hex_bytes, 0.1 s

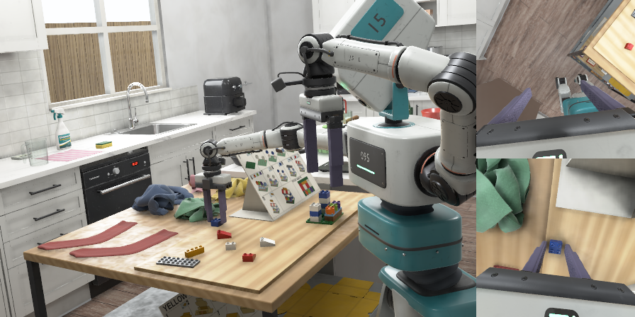R -127 621 1957, 1 100 -1, 85 -1 -53, 47. L 158 286 1160, 0 100 0, -22 0 98, 128. Base. Camera 657, -2 20 98, 100 8 0

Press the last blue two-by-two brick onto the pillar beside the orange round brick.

7FE80581A800800800A16800800800800800800000800800800
